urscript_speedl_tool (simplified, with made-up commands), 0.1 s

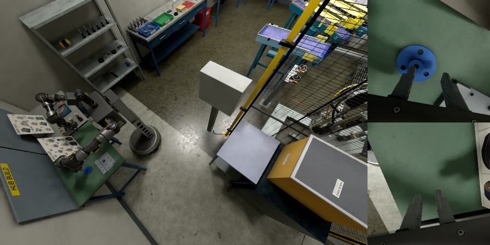R -1382 1269 554, 0 100 0, -65 0 -76, 24. L -1190 1322 137, 0 100 1, 40 -1 92, 46. Base. Camera 2245, -8 90 43, 100 9 0

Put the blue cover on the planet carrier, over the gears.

right: speedl(in_tool([0.000, 0.000, 0.000, 0.00, 0.00, 0.00]), a=5)
right: rq_move(200)
left: speedl(in_tool([-0.010, -0.040, 0.047, 0.00, 0.00, 0.00]), a=5)
left: rq_move(149)
set_base([0.000, 0.000, 0.00])
